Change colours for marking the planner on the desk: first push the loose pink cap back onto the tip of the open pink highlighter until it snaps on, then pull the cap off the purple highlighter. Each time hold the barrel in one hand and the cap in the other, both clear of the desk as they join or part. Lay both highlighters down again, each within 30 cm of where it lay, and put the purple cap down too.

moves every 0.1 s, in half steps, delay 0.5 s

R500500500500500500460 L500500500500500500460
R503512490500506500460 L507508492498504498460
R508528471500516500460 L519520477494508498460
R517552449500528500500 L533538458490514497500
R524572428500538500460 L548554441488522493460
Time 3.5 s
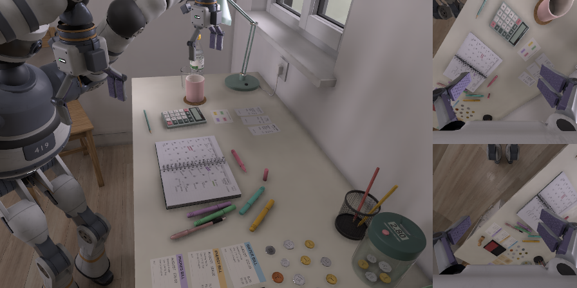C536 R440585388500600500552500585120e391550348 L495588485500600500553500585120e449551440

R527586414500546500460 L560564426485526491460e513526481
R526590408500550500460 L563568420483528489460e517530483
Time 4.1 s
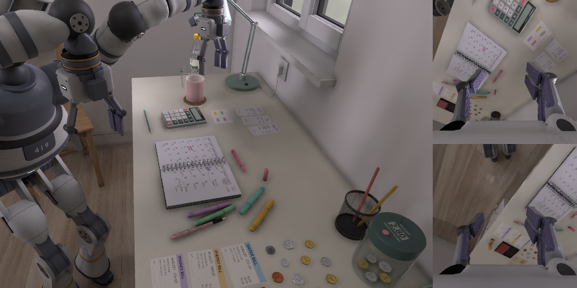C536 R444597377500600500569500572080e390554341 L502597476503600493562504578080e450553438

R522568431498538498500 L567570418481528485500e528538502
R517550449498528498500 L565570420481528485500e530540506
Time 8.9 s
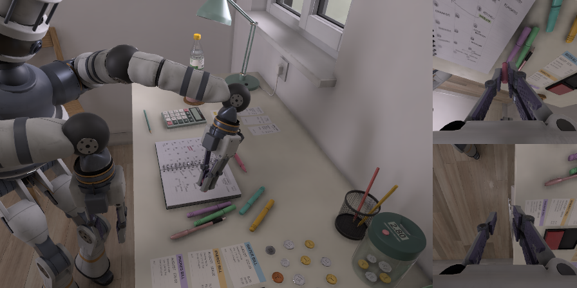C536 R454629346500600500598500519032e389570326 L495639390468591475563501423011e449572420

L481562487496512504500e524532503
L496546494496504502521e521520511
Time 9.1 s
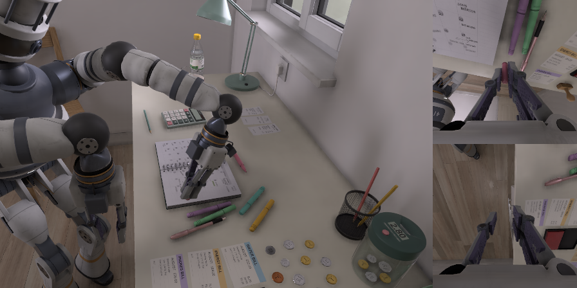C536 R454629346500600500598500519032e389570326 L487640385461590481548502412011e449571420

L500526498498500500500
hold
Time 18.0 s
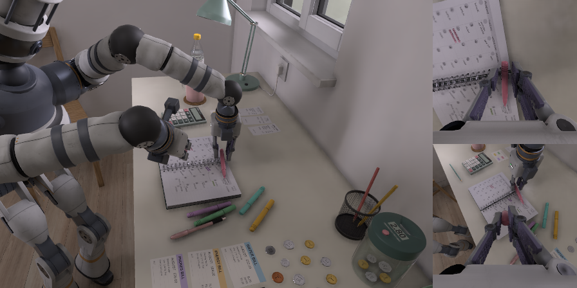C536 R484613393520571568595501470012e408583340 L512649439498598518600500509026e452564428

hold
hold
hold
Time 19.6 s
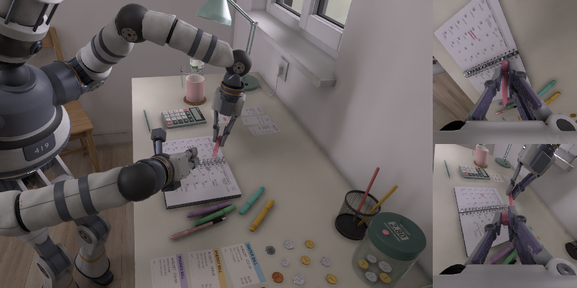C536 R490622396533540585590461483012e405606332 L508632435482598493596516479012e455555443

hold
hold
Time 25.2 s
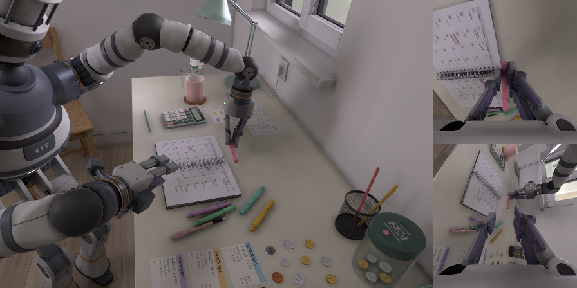C536 R476610367536542583542413526036e391606318 L520642447492599493598509518012e461561447

R500500500 L500508500
hold
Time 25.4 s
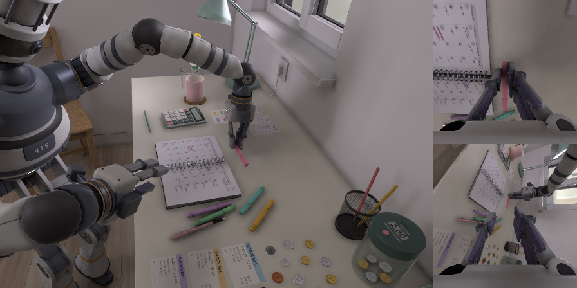C536 R472606360536545582536412532036e388603316 L523648449498600498595503532012e462564444

hold
hold
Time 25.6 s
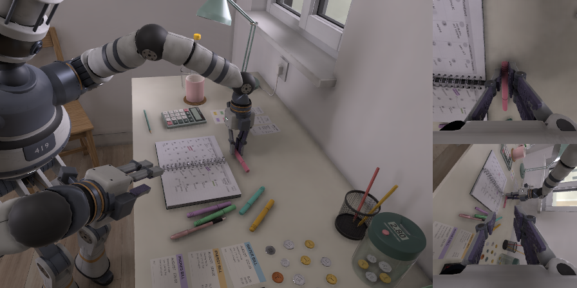C536 R471605358536545582533412534036e387602315 L523655449499600499594502534012e464567443

hold
hold
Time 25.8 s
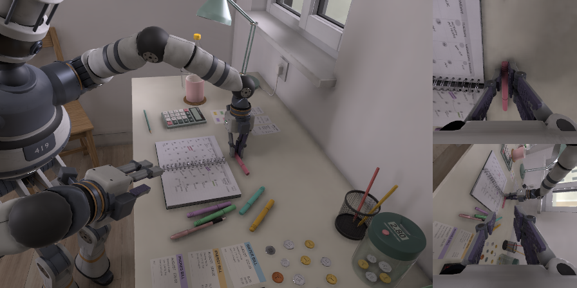C536 R471605358536545582533412534036e387602315 L523656449499600499594501534012e464568443

L500478500
L500458500
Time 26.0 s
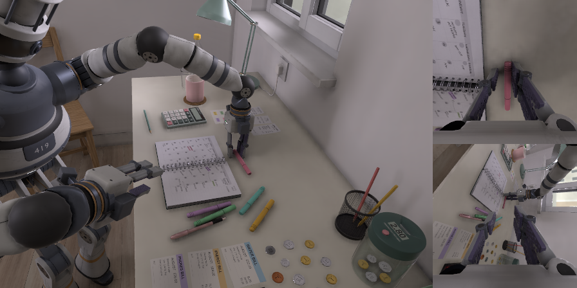C536 R471605358536545582533412534036e387602315 L523656449499600499594501534026e464568443

L500462500e493472522
Le503474544
Le508478558
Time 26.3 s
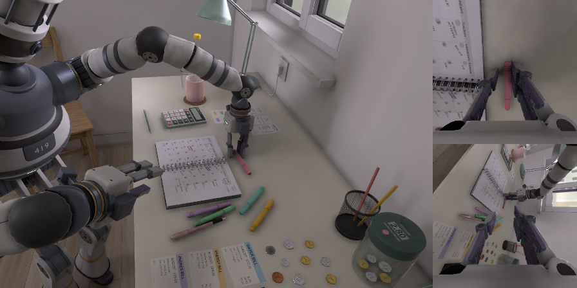C536 R471605358536545582533412534036e387602315 L523656449499600499594501534026e464568443

L500500500e510484560
R500500500 Le510488562
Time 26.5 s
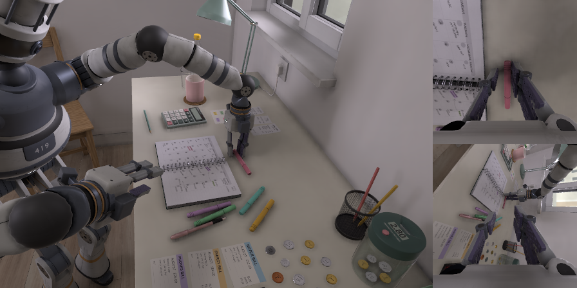C536 R471605358536545582533412534036e387602315 L523652449499600499594501534026e463566443

Le510492562
Le510498562
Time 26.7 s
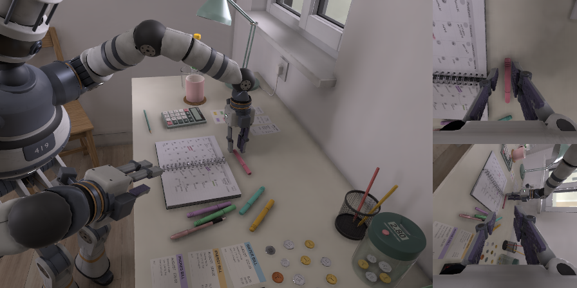C536 R471605358536545582533412534036e387601315 L523650449499600499594501534026e463563447

Le512504561
Le512510561
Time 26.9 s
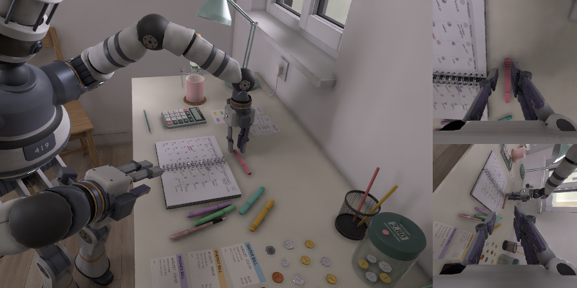C536 R471605358536545582533412534036e387602315 L523650449499600499594501534026e464561452

Le512514561
Le514522559
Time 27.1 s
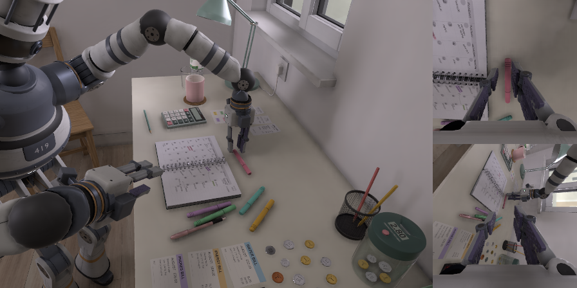C536 R471605358536545582533412534036e387602315 L523650449499600499594501534026e464561456

Le514526557
Le512532557
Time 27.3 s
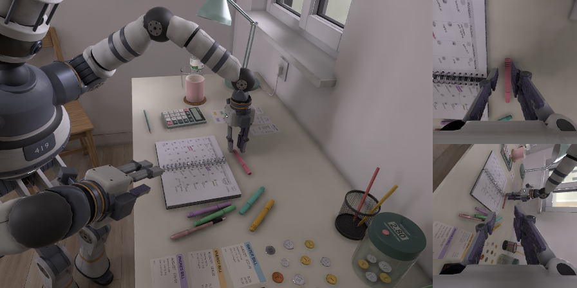C536 R471605358536545582533412534036e387602315 L523650449499600499594501534026e465560462

Le511536553
Le511540549
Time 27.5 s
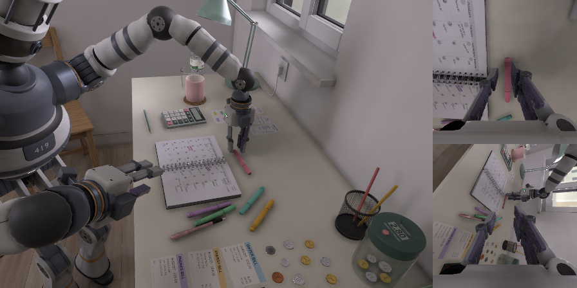C536 R471605358536545582533412534036e387601315 L523650449499600499594501534026e466561468

Le513544543
Le512548539
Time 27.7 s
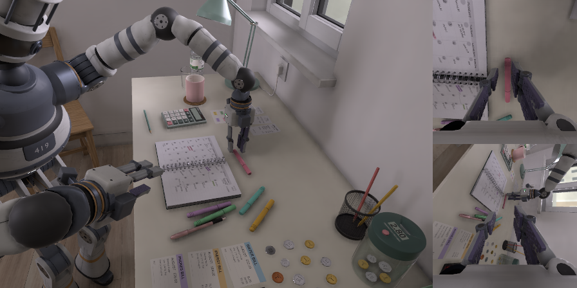C536 R471605358536545582533412534036e387601315 L523650449499600499594501534026e467563474

Le510548535
L498484492500494500496e505534524
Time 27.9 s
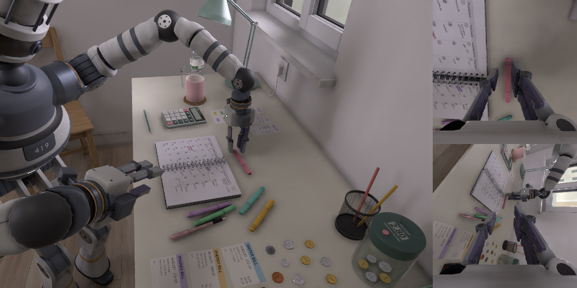C536 R471605358536545582533412534036e387602315 L523650449499600499594501534026e469566479

L488446475500482500500e498496502
L475432445500464500500e495470478
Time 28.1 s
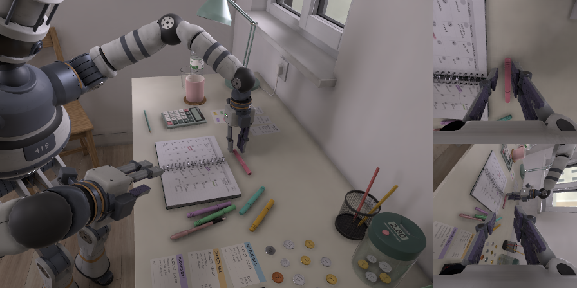C536 R471605358536545582533412534036e387602315 L523650449499600499594501534026e470570484

L461454412500440500500e497462454
L451488391500424502500e502470436
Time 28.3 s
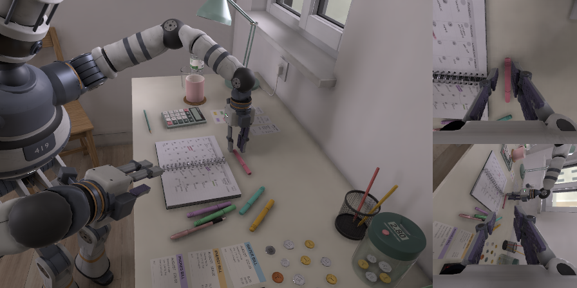C536 R471605358536545582533412534036e387602315 L523650449499600499594501534026e471574488

L449506383500418502500e503476424
L447512381500414502500e501480416
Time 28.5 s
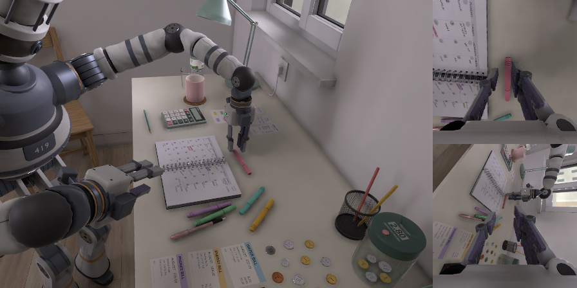C536 R471605358536545582533412534036e387602315 L522646448499600499592501539024e471578491

L445512381500414500500e497482412
L445512383500416500500
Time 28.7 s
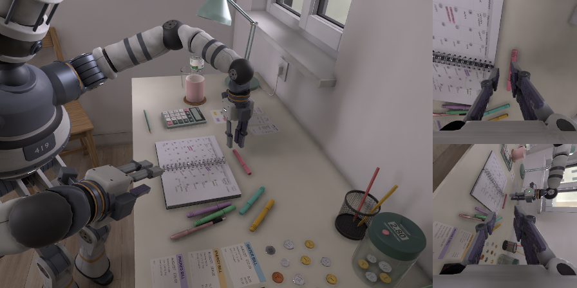C536 R471605358536545582533412534036e387602315 L520641442500600499587501550022e471576490

L445512383498416500500
L449512387498418500500
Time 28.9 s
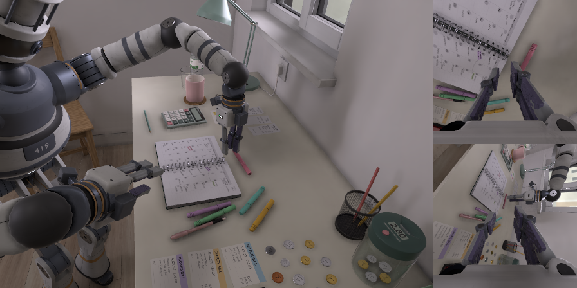C536 R471605358535545582533412534036e387602315 L515640431500600499570500572022e471572483

L451510393498424500500
L458510408498436500500
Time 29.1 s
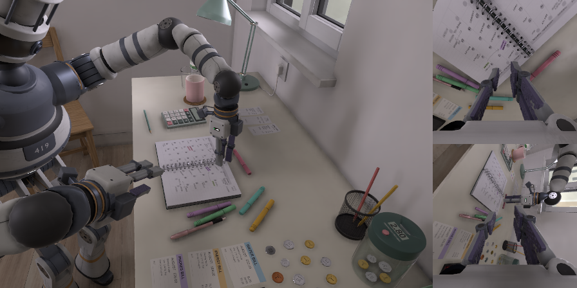C536 R471605358535545582533412534036e387601315 L509642417500600500539500592022e471569471

L470508432498452500500
L481506457498468500500
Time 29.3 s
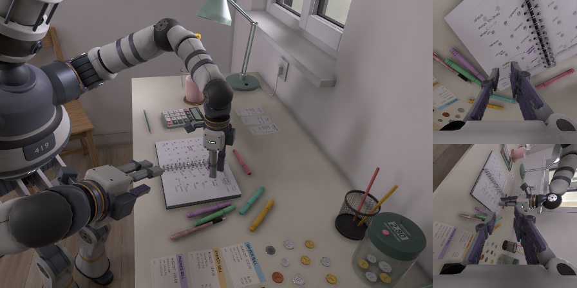C536 R471605358535545582533412534036e387601315 L503643405500600501511499599022e469568461

L491502479
hold
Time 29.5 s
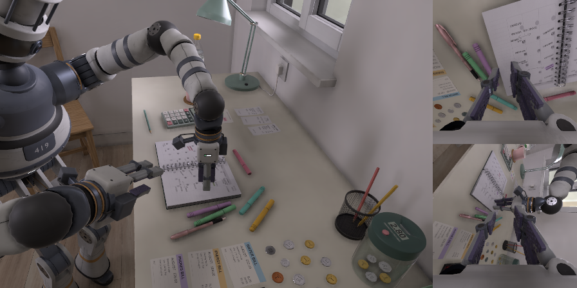C536 R471605358535545582533412534036e387601315 L499643397500600501490499599022e468567455

hold
hold
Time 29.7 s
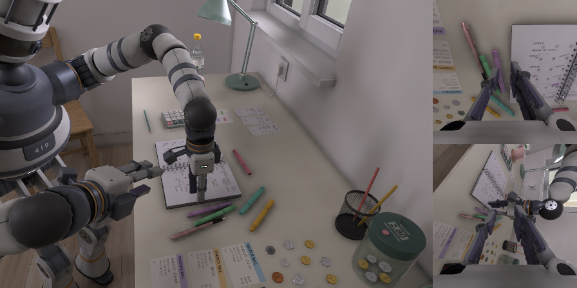C536 R471605358536545582533412534036e387601315 L495644388500600501470499595022e465568447

L502514500e506510504
L502530500e510518501
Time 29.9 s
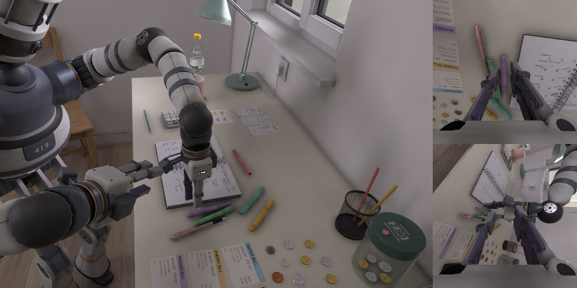C536 R471605358536545582533412534036e387601315 L494645385500600501461499592022e464568442

L500544500
L500546500
L500542500
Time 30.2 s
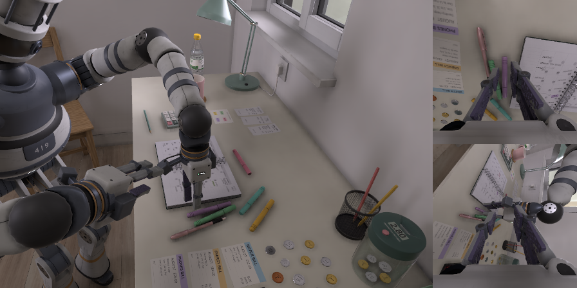C536 R471605358536545582533412534036e387601315 L494645384500600500460500592022e464568442

L500530500
L500516500
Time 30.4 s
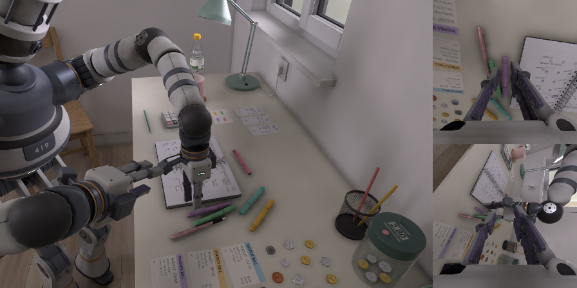C536 R471605358536545582533412534036e387602315 L494646384500600500460500592022e465570442

hold
hold
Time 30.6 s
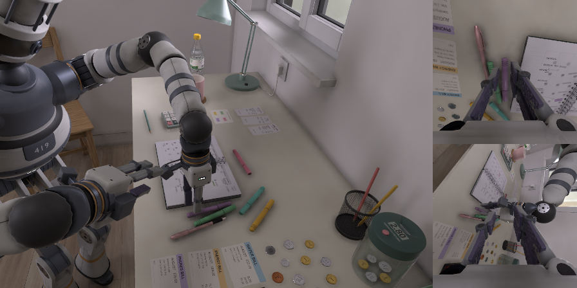C536 R471605358536545582533412534036e387601315 L494651384500600500461500592022e465572441

L500502500500498500478
hold
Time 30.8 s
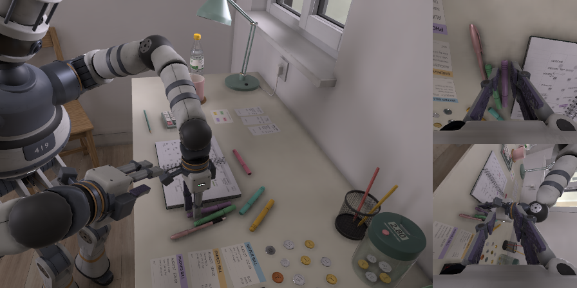C536 R471605358536545582533412534036e387601315 L494655384500600500461500592022e466574440

L500502500500500500500
hold
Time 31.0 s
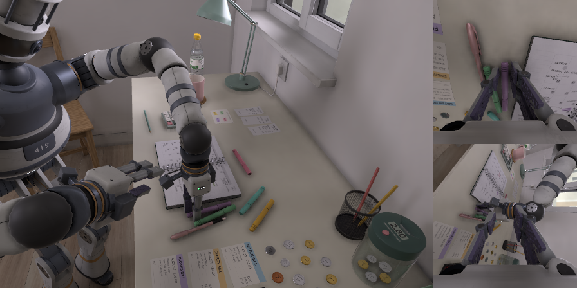C536 R471605358536545582533412534036e387601315 L494656384500600500461500592022e466574440

hold
hold
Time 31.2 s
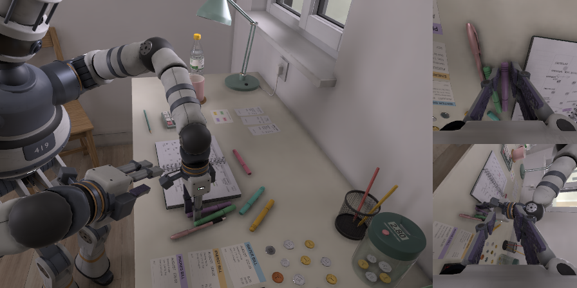C536 R471605358536545582533412534036e387601315 L494656384500600500460500592022e466574440

hold
hold
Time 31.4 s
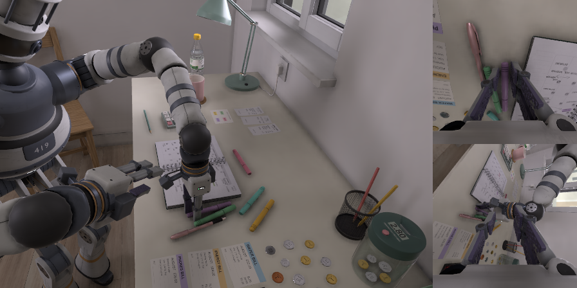C536 R471605358536545582533412534036e387601315 L494656384500600500460500592021e466574440

L500474500
L500446502500502500500
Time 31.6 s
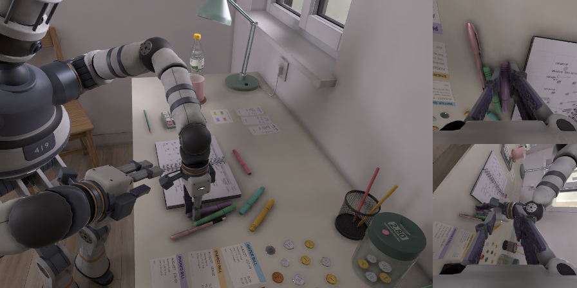C536 R471605358536545582533412534036e387601315 L494656384500600500460500592013e466574440

L492412506496516502500
L483396513490534505500e497454548
L471410520485556509500e506464570
L464440528481574511500e515484579
